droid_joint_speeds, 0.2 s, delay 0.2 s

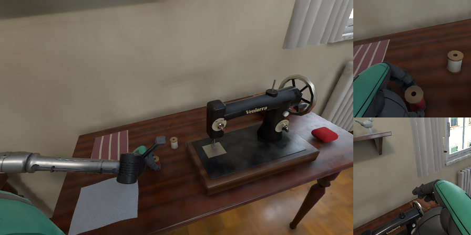R joints 81 51 -18 118 -101 80 -109, 485 -135 518, 21 76 -62, 97 -8 24, 96, tips 15 -12 123, 21 106 124, 4 106 125, -13 107 122, -28 104 102. L joints 63 86 -87 128 14 -68 138, 461 363 23, 39 -16 -91, -48 -87 -6, 31, tips 15 -23 124, 24 -69 125, 6 -69 125, -10 -40 67, -22 -39 59. Torso joints 192. Camera 164 46 515, 69 45 -57, 49 -87 -9

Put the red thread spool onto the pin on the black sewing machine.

[0.00, 0.00, 0.00, 0.00, 0.00, 0.00, 0.00, 0.00, 0.000, 0.000, 0.000, 0.000, 0.000, 0.000, 0.000, 0.000, 0.000, 0.000, 0.000, 0.000, 0.000, 0.000, 0.000, 0.00, 0.00, 0.00, 0.00, 0.00, 0.00, 0.00, 0.73, 0.000, 0.018, 0.000, 0.000, -0.010, 0.001, 0.000, 0.012, 0.000, 0.000, 0.000, 0.000, 0.000, 0.000, 0.000, 0.000]
